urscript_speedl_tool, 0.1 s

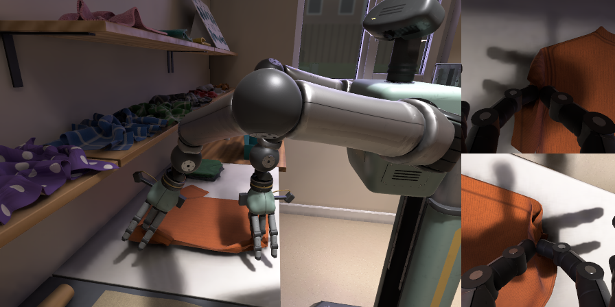R 82 461 649, -4 100 -1, 24 0 -97, 0, tips 0 -11 145, 23 79 145, 0 4 146, -23 82 143. L -219 431 652, -49 87 8, 17 0 99, 0, tips 0 11 146, 23 -80 144, 0 -7 148, -23 -80 144. Base. Camera 1268, 1 32 95, 100 -2 0

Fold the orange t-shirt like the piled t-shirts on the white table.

speedl(in_tool([0.006, -0.025, -0.014, -0.03, -0.01, 0.40]), a=5) # right
rq_move(255) # right
set_thumb([0.000, 0.000, 0.000]) # right
set_index([0.000, 0.000, 0.000]) # right
set_middle([0.000, 0.000, 0.000]) # right
set_ring([0.000, -0.016, 0.002]) # right
speedl(in_tool([0.016, 0.062, -0.030, 0.01, 0.07, -0.01]), a=5) # left
rq_move(255) # left
set_thumb([0.000, 0.000, 0.000]) # left
set_index([0.000, 0.022, 0.014]) # left
set_middle([0.000, 0.000, 0.000]) # left
set_ring([0.000, 0.022, 0.014]) # left
set_base([0.000, 0.000, 0.00])
